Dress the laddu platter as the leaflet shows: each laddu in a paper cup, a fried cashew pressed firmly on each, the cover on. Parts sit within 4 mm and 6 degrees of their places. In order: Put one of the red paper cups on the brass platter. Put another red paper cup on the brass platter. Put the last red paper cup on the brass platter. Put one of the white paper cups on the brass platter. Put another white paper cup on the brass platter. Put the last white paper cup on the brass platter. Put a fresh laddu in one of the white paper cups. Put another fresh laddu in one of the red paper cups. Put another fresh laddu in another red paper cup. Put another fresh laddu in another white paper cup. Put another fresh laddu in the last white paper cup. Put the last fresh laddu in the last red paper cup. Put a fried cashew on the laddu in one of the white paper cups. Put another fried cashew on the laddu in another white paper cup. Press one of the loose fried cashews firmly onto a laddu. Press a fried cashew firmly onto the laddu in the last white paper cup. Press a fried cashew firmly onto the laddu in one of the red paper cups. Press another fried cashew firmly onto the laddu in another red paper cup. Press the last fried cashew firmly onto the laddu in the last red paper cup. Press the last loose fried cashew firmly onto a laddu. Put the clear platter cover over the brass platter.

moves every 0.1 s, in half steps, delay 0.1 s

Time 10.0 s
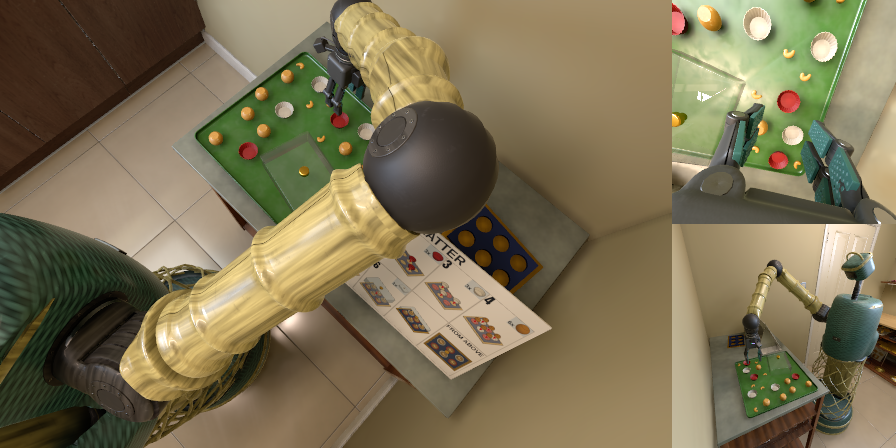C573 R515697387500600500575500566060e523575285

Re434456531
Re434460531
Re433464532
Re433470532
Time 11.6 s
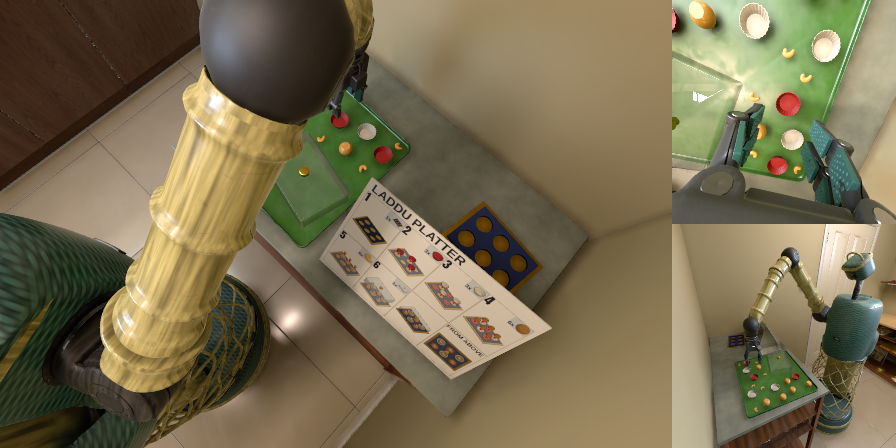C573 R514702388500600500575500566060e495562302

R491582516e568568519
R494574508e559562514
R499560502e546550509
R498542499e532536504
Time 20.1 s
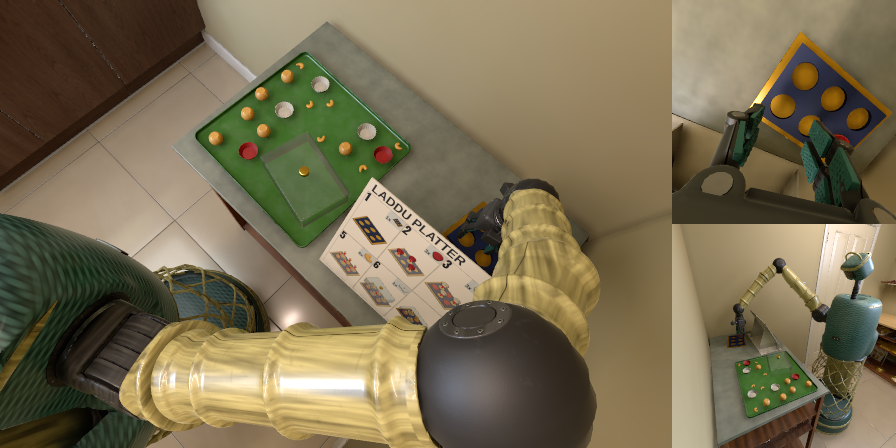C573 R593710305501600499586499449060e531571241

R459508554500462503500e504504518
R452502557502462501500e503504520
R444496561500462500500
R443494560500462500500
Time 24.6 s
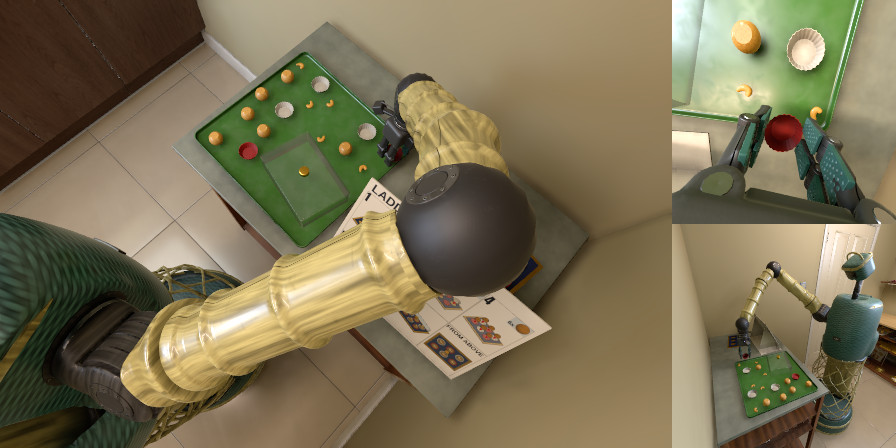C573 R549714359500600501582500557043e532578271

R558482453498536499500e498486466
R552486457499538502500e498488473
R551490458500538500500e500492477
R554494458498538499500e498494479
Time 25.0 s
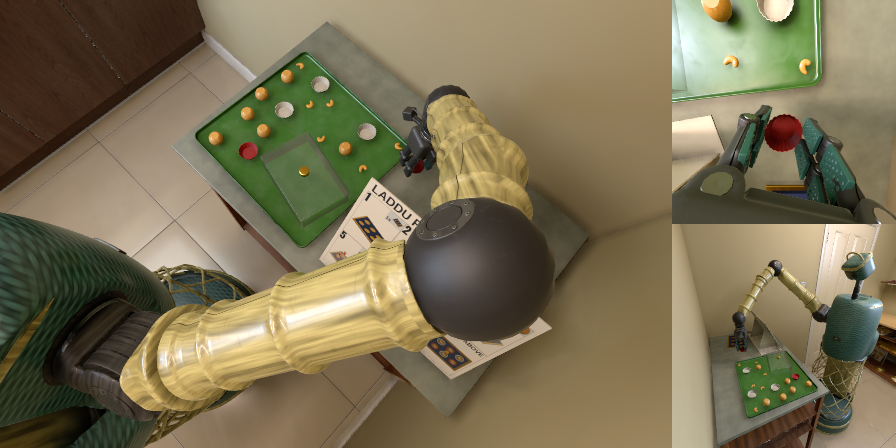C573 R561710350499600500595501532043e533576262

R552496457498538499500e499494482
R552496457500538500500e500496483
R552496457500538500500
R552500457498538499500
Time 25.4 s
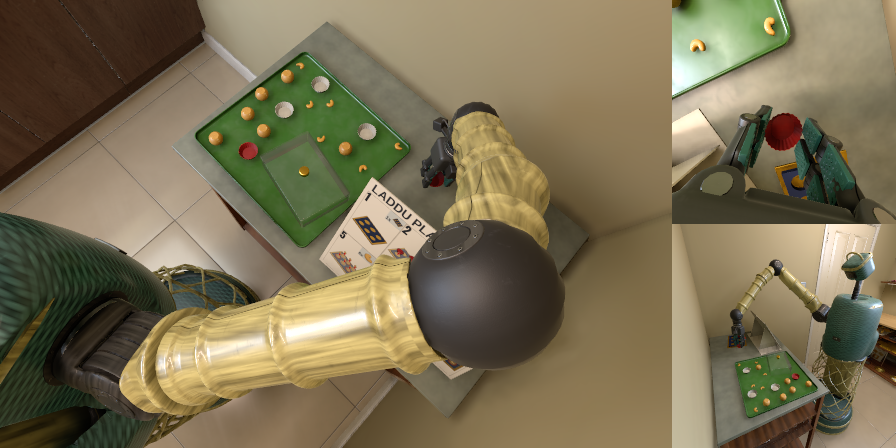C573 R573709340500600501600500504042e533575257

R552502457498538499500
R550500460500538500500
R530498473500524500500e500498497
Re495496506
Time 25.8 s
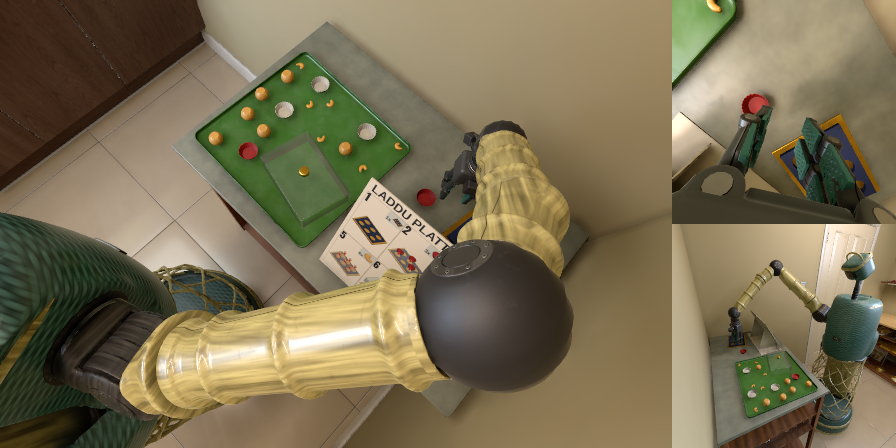C573 R584710331499600500597501477042e534575253

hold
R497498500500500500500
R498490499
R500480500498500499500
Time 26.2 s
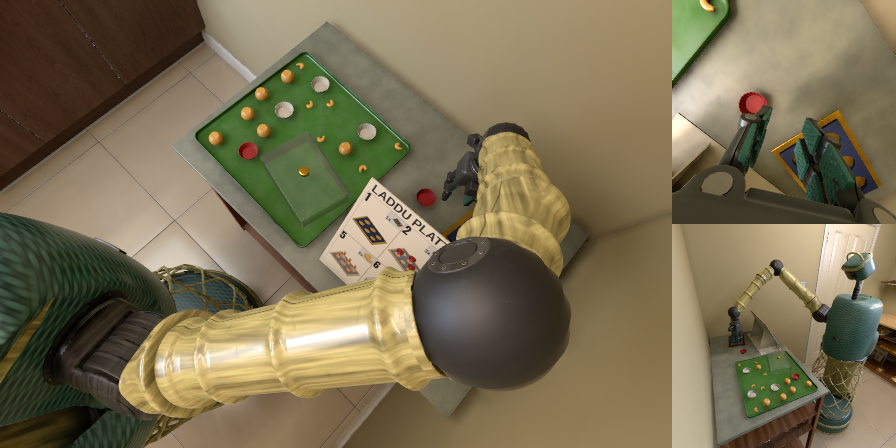C573 R584709331499600500597501476042e534575253

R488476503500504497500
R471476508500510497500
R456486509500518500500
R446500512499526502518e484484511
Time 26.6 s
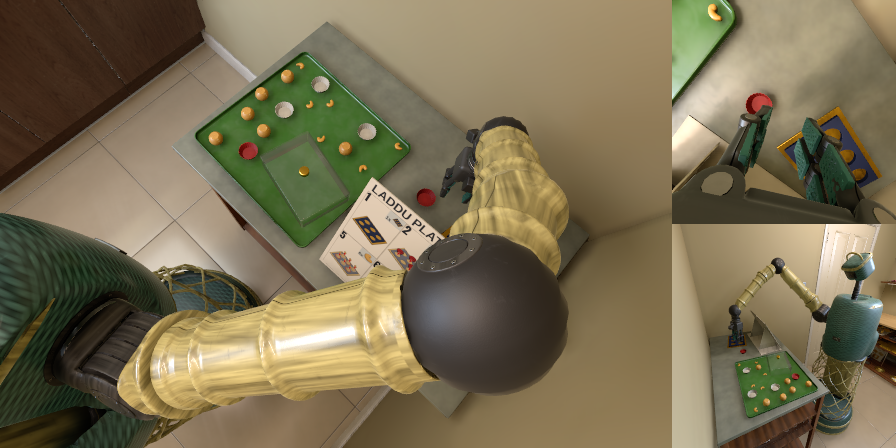C573 R581705332501600500596499471042e531571253

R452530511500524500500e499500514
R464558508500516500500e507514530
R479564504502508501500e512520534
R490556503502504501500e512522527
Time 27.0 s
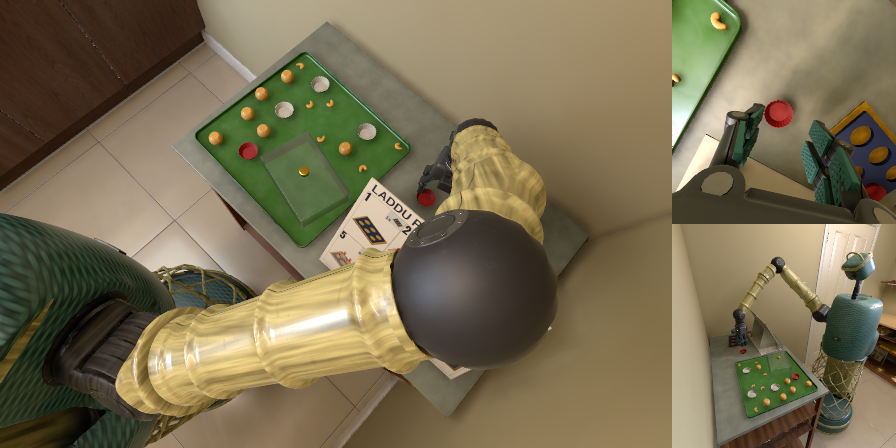C573 R571715334500600500590500456060e530572259

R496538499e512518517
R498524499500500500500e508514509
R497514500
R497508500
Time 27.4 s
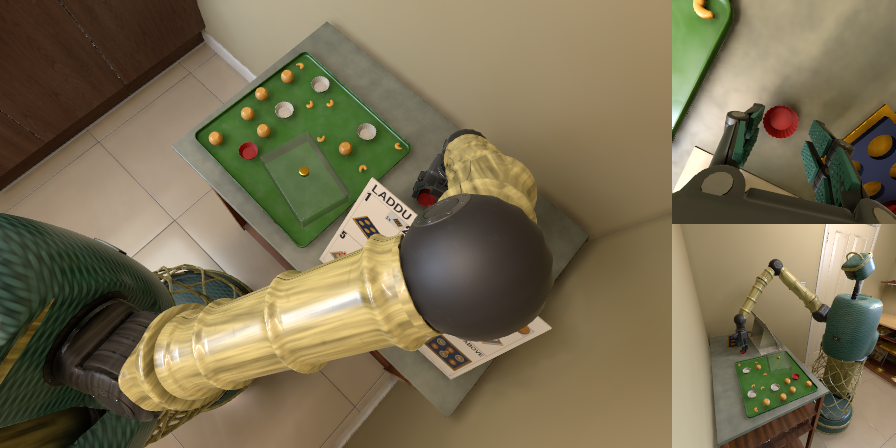C573 R571721334500600500590500456060e531574262

hold
hold
hold
hold
R498510503
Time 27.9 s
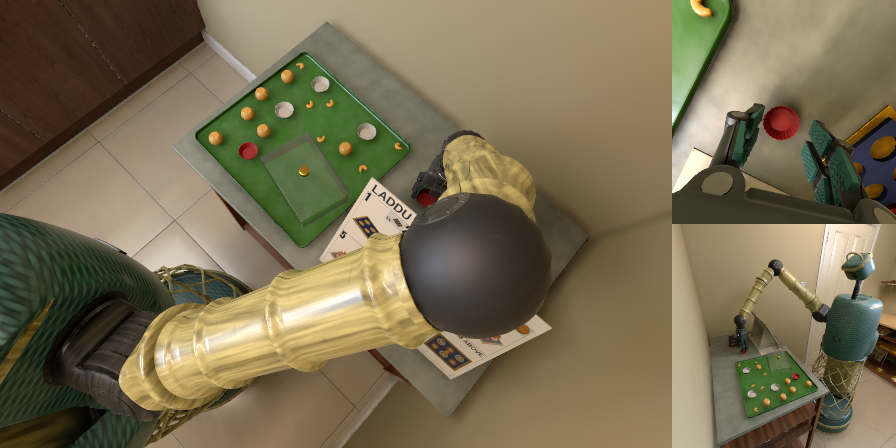C573 R571722334500600500590500456060e532575262

R494520505
R494524505
R496520502
R497514500
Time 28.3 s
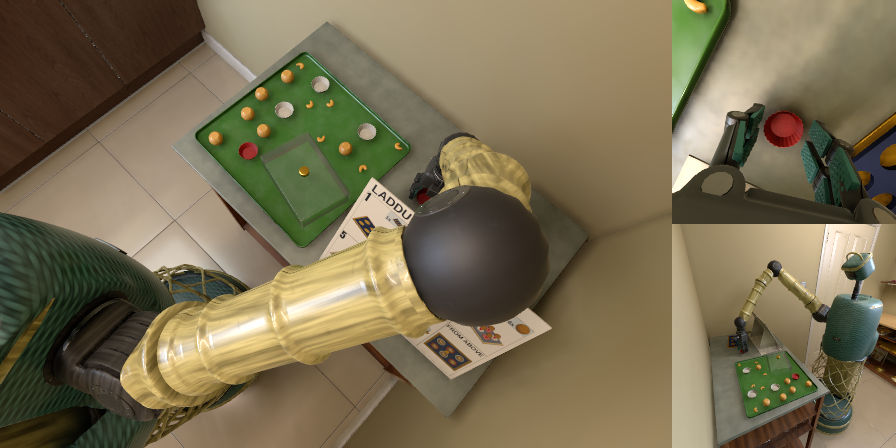C573 R570726335500600500590500456060e533577264

R499508502
hold
hold
R498500499
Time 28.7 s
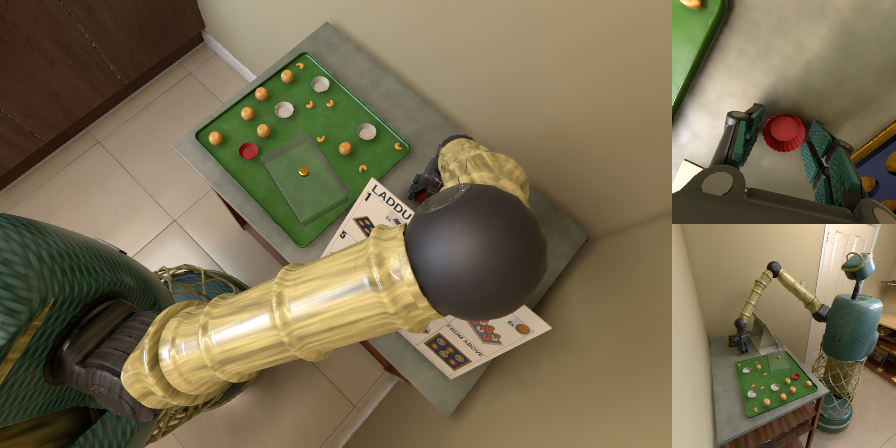C573 R570728335500600500590500456060e533578266

hold
hold
hold
R500498500500500500482
hold
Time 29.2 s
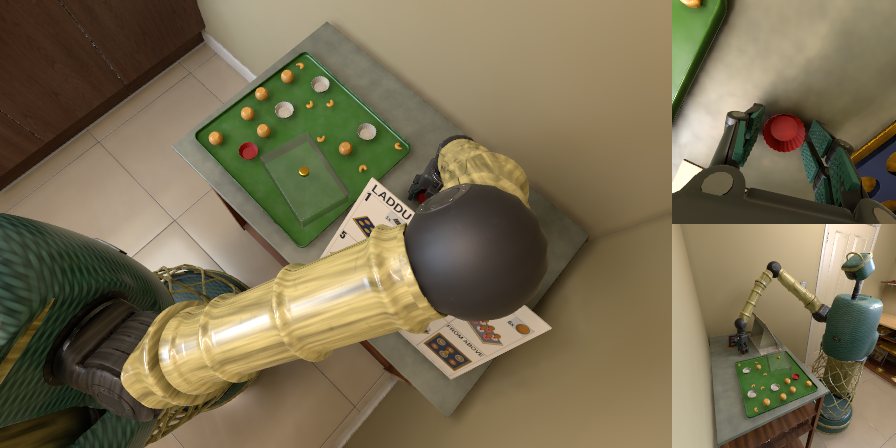C573 R570728335500600500590500456060e533578266

hold
hold
R497492500
R498480499
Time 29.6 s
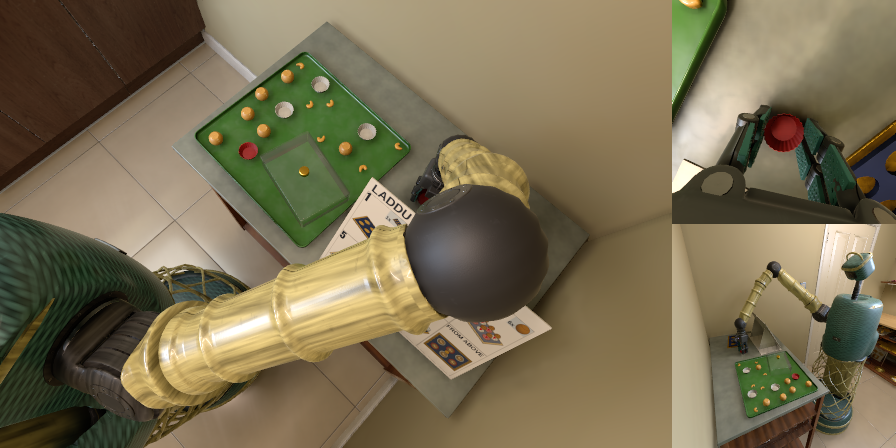C573 R570728335500600500590500456044e533578265

R506462495
R521442486e487474468
R542436471500508500500e490476457
R565448456500520500500
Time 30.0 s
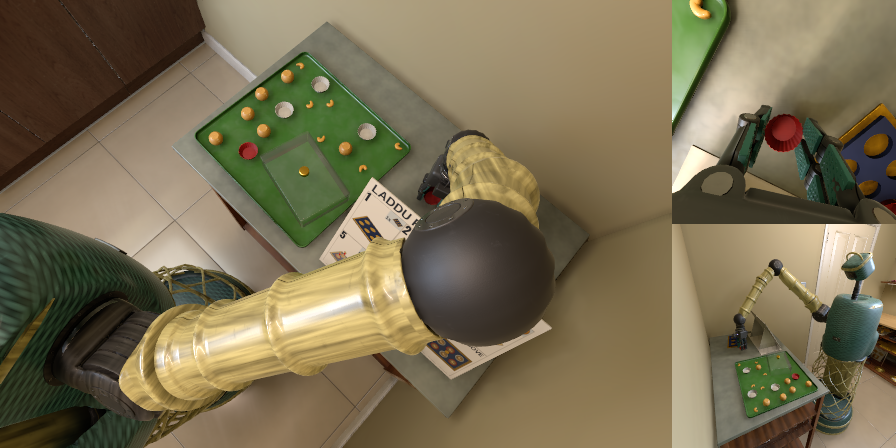C573 R573718333500600500590500455043e532574261

R582468447500526500500
R592484441498528499500
R593492442498530499500e526524459
R590496443500532500500e533534452
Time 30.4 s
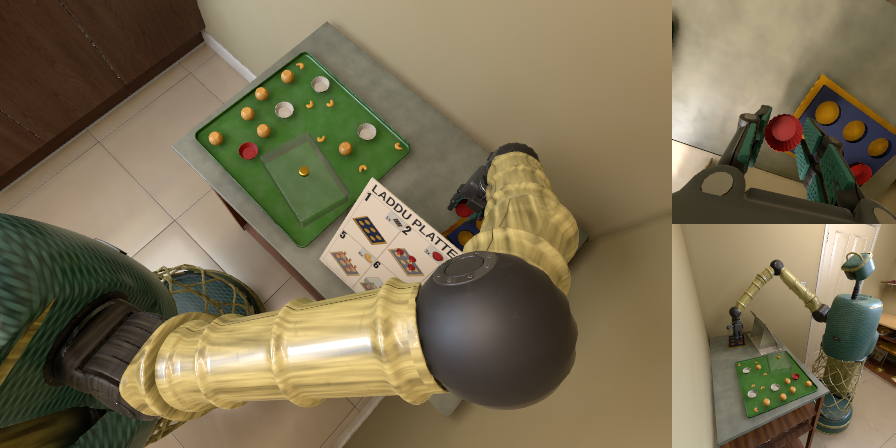C573 R591712321500600500579500439043e534575250

R590502440500532500500
R589508442498530499500
R576514452498522499500
R556520465500512497500
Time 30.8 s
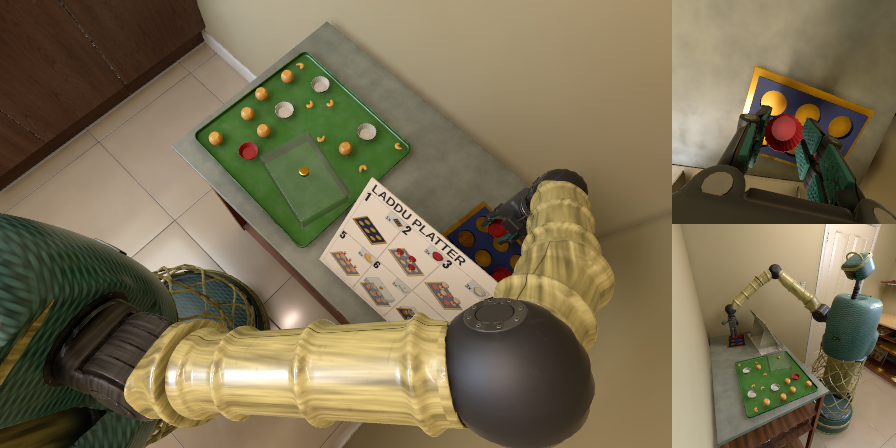C573 R611713309500600500564500423043e540582242

R531522478
R510520493
R499516502
R495508504
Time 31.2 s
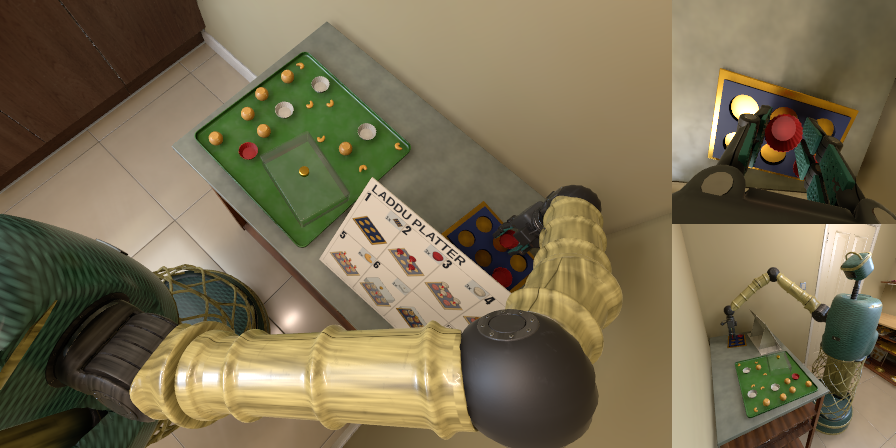C573 R618718305500600500561500421043e544588240

hold
R494498501
hold
hold
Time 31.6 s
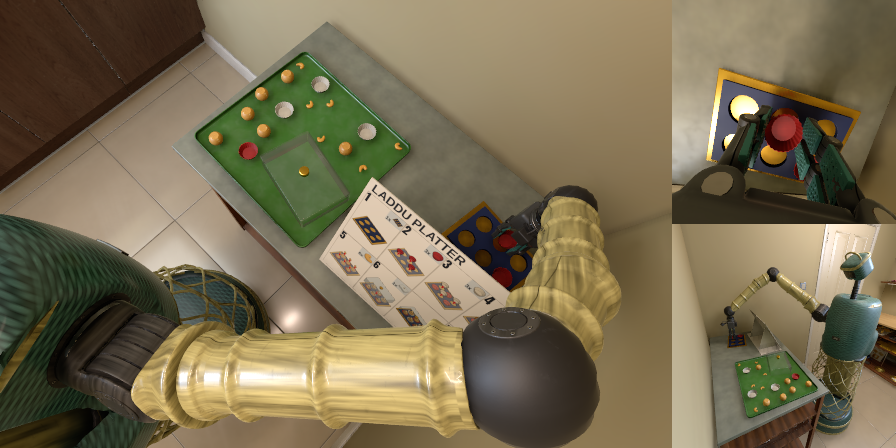C573 R617719305501600500561499421043e544587241

hold
R500514500
R503526500500500503500
R504532498e518532489
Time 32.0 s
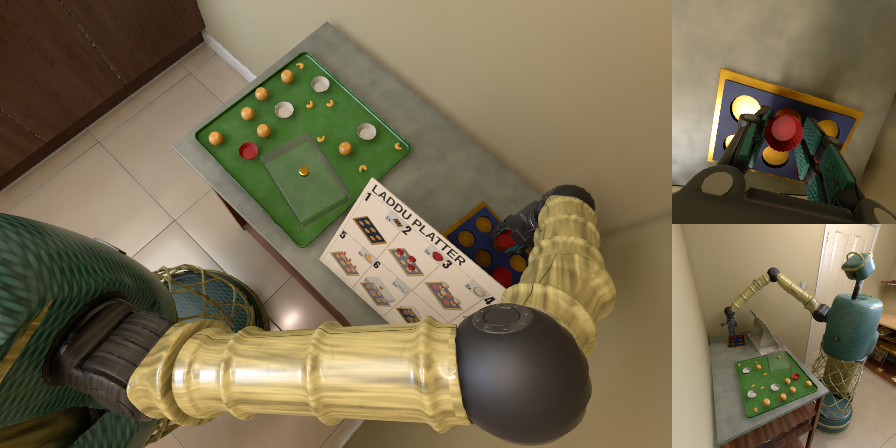C573 R616720305501600500561499421043e545588241

R504528498e516528482
R500518500501500498500e510518487
R496506502
hold
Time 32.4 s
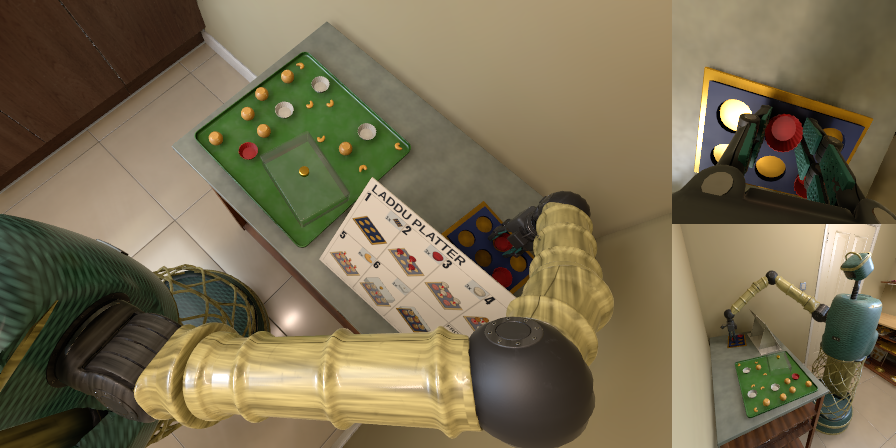C573 R618726305500600500561500421043e548594239

hold
R493496502500500500507
R493496502
hold
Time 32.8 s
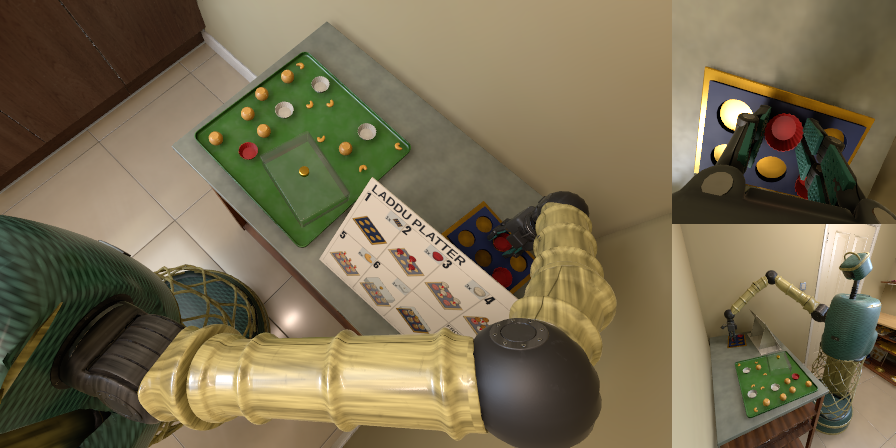C573 R618726305500600500561500421049e547593239

hold
R498494499
R501482498
R492462504500500500510
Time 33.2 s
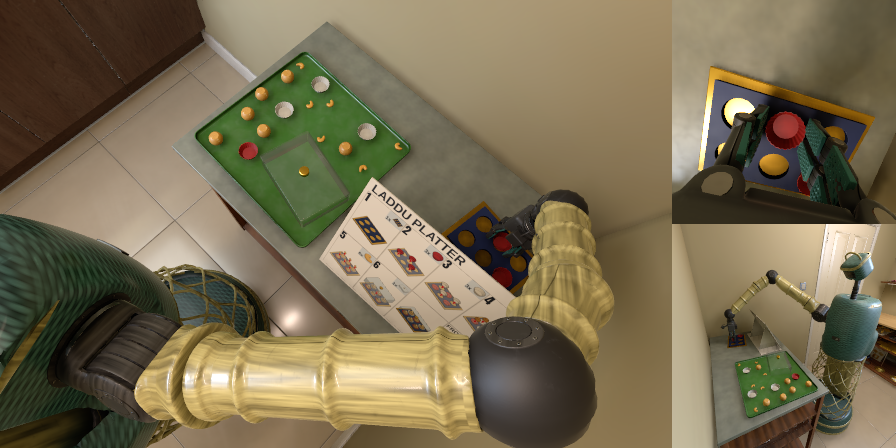C573 R617724305500600500561500421050e547593239

R476442512
R450436523500498500500e470450500
R426442535500496500500e463444510
R408458546500490500500e464448515
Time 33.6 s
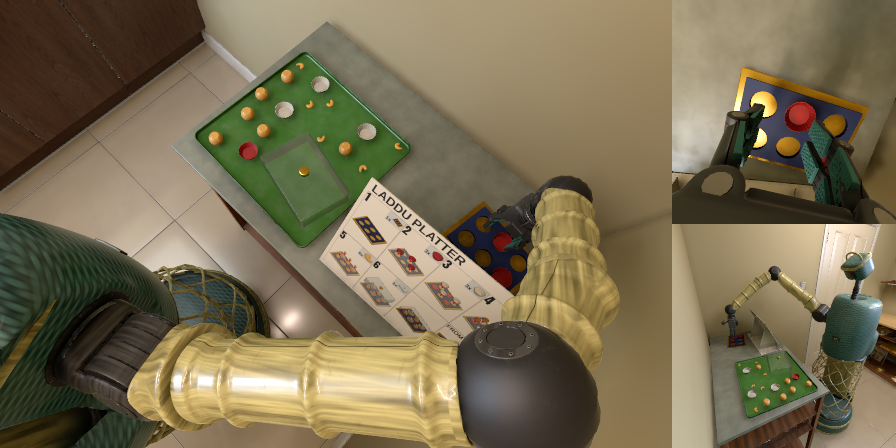C573 R610713309500600501562500422060e543585237

R400472550500484500500
R397484550499478502500
R397492550499476502500
R401498548500476500500e475472526
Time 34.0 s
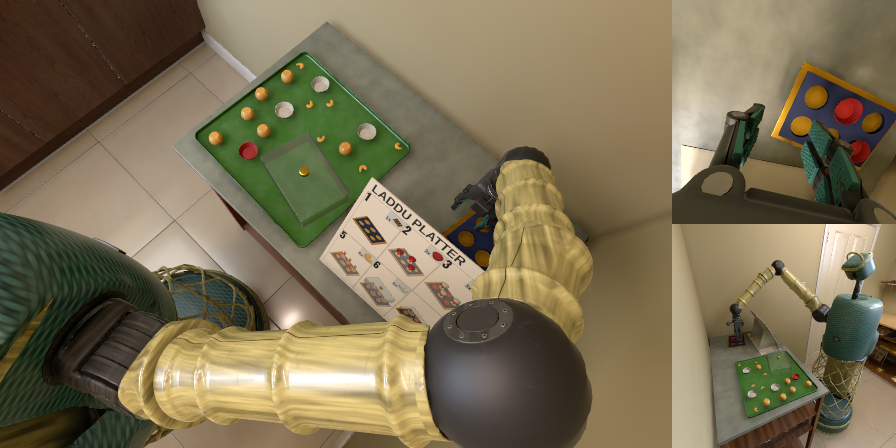C573 R588707319501600500572499430060e535575241

R400500550502476501500e474474531
R397496550499474502500e477478530
R394496551499474502500e479480532
R396498549502474501500e478480533
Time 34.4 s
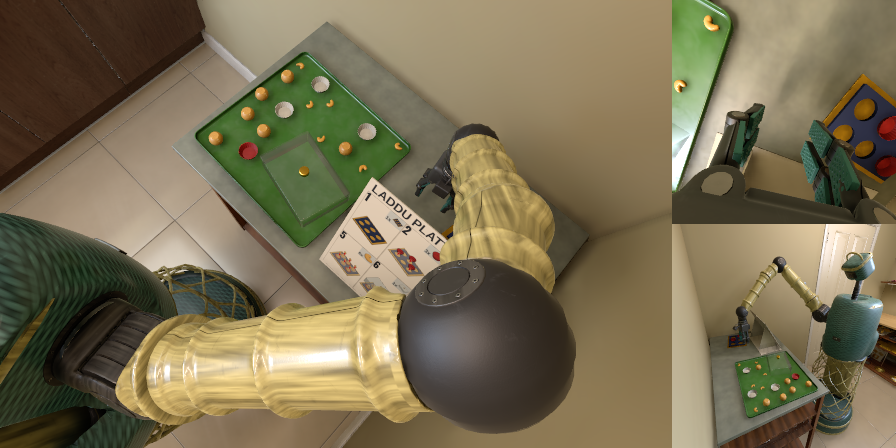C573 R566707330501600500583499445060e529569247

R397502548502476501500
R395500546500476503500
R394498545499474502500
R396498542500474500500e470482543
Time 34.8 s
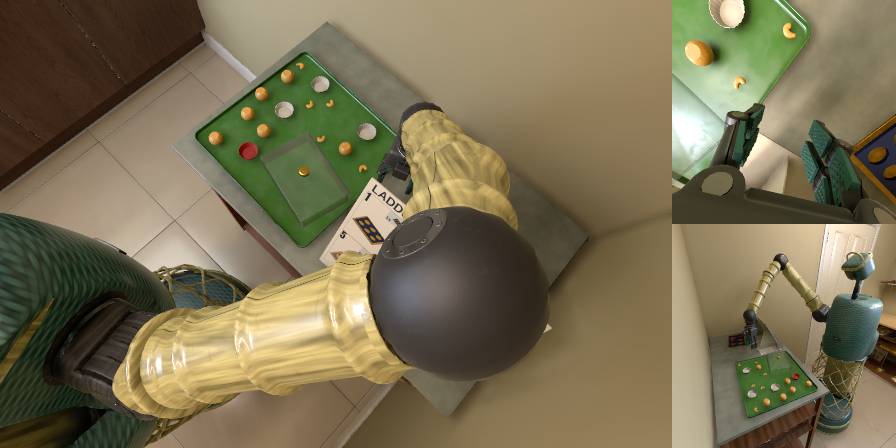C573 R544707340500600500592500461060e524565256

R394500541502476501500e468482546
R391500538502476501500e470484543
R392500537502476501500e470486543
R395498534500476503500e468488543
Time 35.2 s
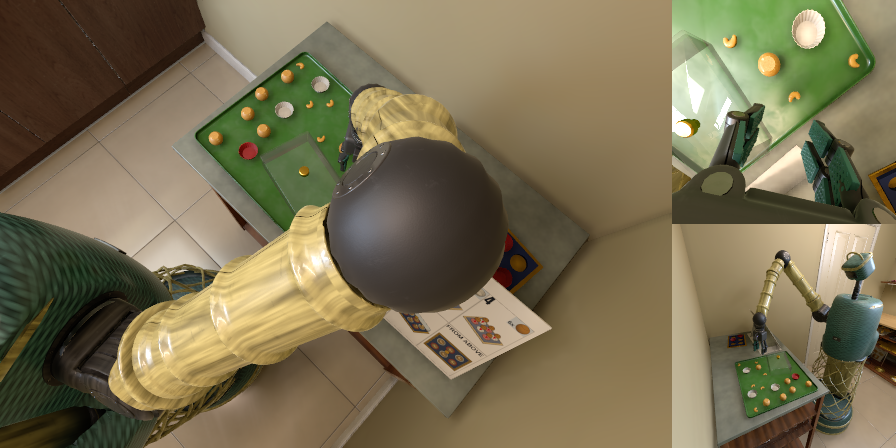C573 R521707348501600500598499479060e517561266

R392498534499474502500e466490545
R390500530500474500500e466490545
R390500527502476501500e464490545
R388500526502476501500e461492546
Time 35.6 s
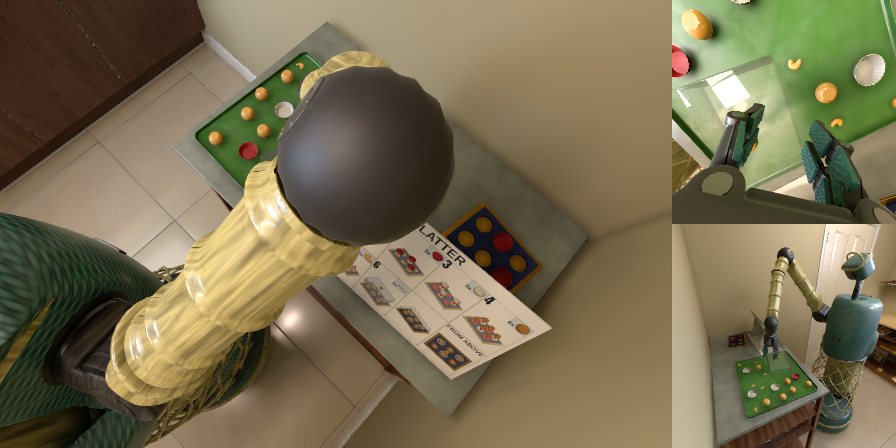C573 R495707356501600500600499500060e506557279

R388500526500474503500e460494547
R389504524500476503500e457496550
R392508524502478501500
R392516524500482500500
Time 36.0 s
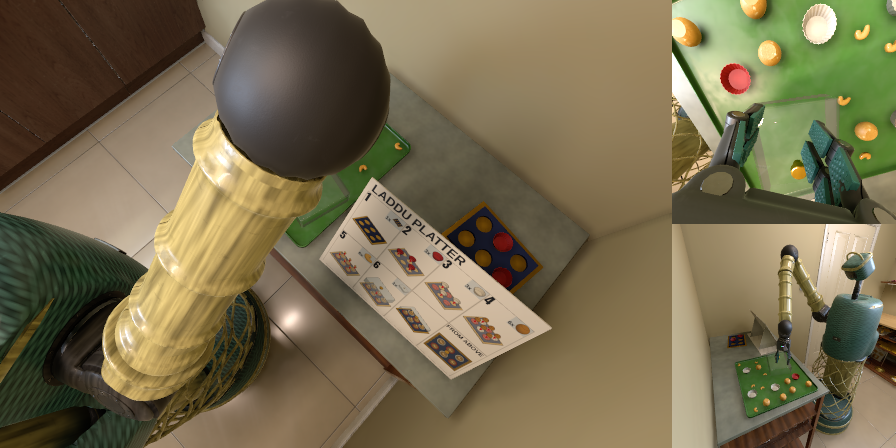C573 R474708360501600500599499516060e498555288

R395526524499488502500
R413536520500494503500e442510567
R440544513e449514562
R470542507e467516548
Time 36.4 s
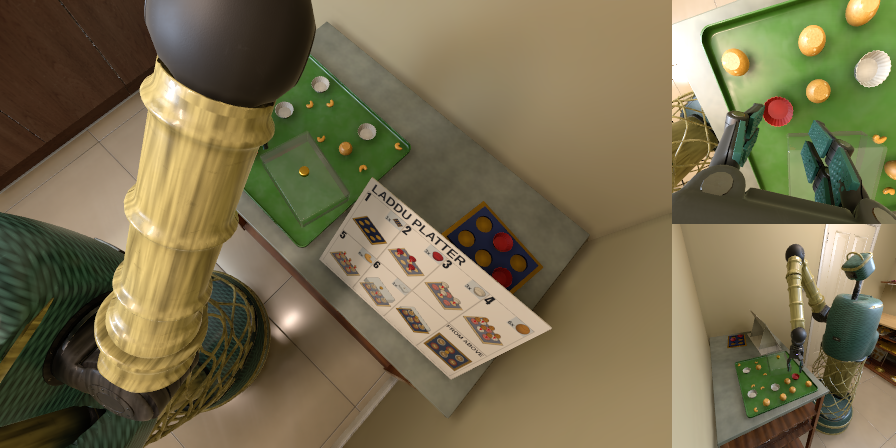C573 R454714365501600500597499524060e485556302

R489532504e487516530
R499520502e497510518
R501512498e498506509
R500506500e499504504
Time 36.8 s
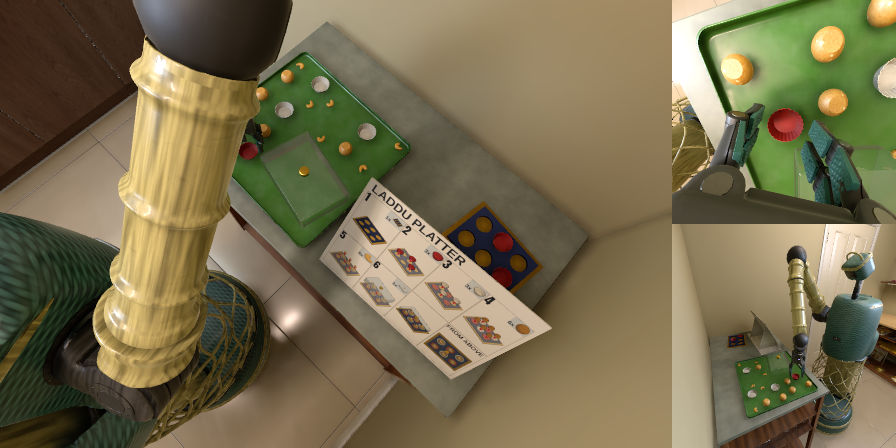C573 R451720365500600500597500524060e480559310

Re500502500
hold
hold
hold
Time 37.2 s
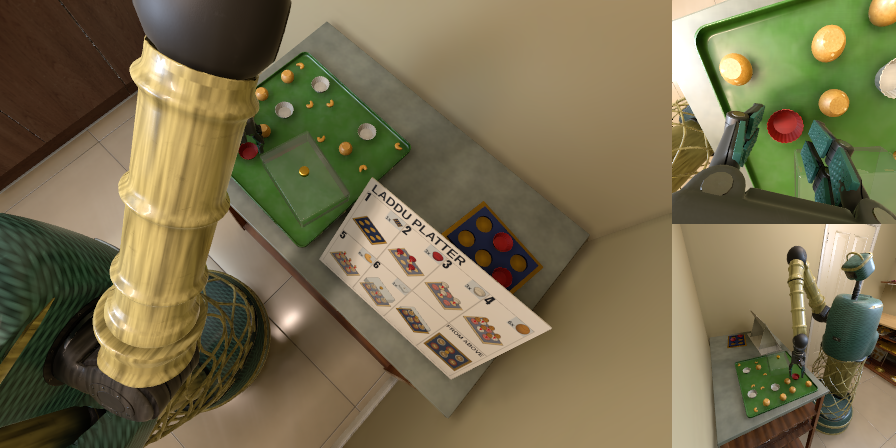C573 R451721365500600500597500524060e480560310

R500504500500496500500
R502510501500492500500
R502514501500488500500
R503516502500486500500
R502516501500488500500
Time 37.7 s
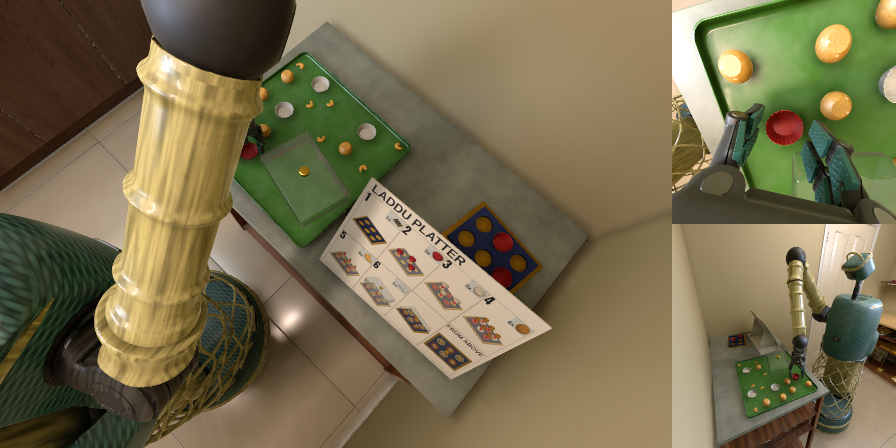C573 R452723365500600500596500529060e481561311

R500516500
R500512500
R500506500
hold
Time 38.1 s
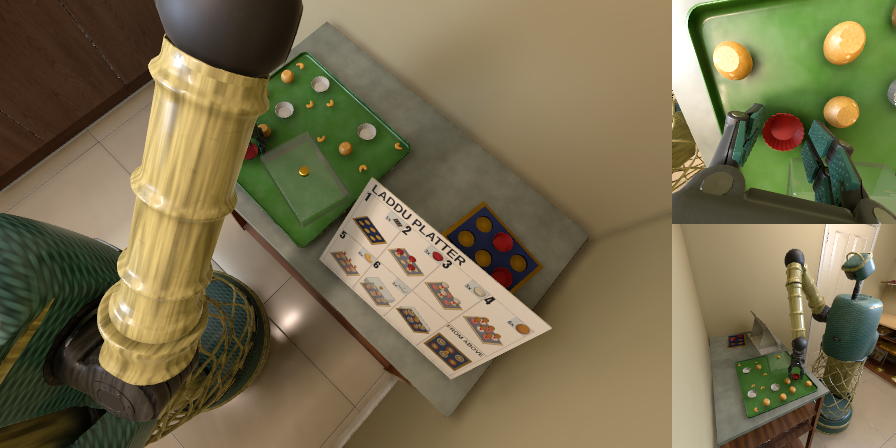C573 R452726366500600500594500534060e482563314

hold
R499500502
hold
R500500500500500500482
